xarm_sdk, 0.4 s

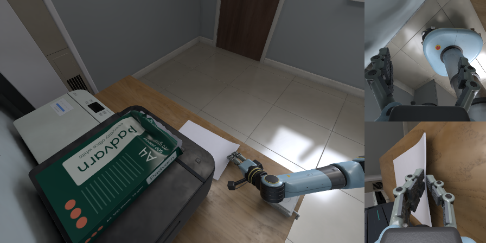R 369 -569 775, 25 -81 -53, -40 41 -82, 3. L 283 241 759, 0 0 -100, 0 -100 0, 104. Camera 586 -201 1471, -1 -65 -76, -100 6 -4
right.set_servo_cartesian([368.7, -569.0, 775.1, -122.9, -12.8, -154.3])
right.set_gripper_position(27)
left.set_servo_cartesian([283.1, 241.3, 759.1, -180.0, 0.0, 0.0])
left.set_gripper_position(850)

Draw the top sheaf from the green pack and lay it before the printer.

right.set_servo_cartesian([368.6, -568.6, 778.4, -123.6, -13.1, -154.1])
right.set_gripper_position(176)
left.set_servo_cartesian([282.9, 241.2, 759.1, -180.0, 0.0, 0.0])
